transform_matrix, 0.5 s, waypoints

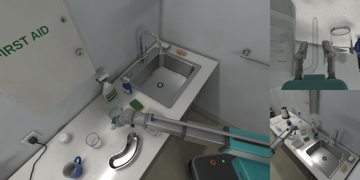R 391 856 999, 14 63 -77, -99 13 -7, 30. Camera 2 668 1864, 60 2 -80, -10 -99 -10
matrix: -0.060 -0.989 0.139 0.391 -0.769 0.134 0.625 0.856 -0.637 -0.069 -0.768 0.999; gripper: 0.030

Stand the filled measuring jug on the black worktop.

matrix: -0.062 -0.989 0.136 0.386 -0.766 0.135 0.628 0.812 -0.639 -0.066 -0.766 0.999
